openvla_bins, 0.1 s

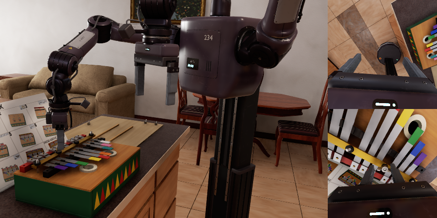R -362 122 1057, -5 97 23, 28 24 -93, 42. L -23 -34 715, -5 97 24, -63 -21 75, 110. Base. Camera 548, 5 -97 -24

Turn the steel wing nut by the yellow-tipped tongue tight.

126 128 127 128 127 126 97 128 128 128 128 128 128 255 128 128 128
